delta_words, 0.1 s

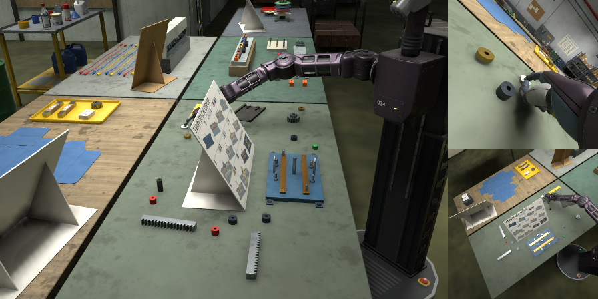R -128 743 1620, -21 98 3, -97 -21 14, 0, tips 28 66 79, 24 93 102, 5 33 54, -8 32 49, -18 32 46. Base. Camera 739, -1 46 89, 100 2 0

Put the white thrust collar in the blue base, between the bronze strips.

R right 17 near 12 tipaway 0 open 1t500501500i500497501m500500500r500500500l500500500 B500500500
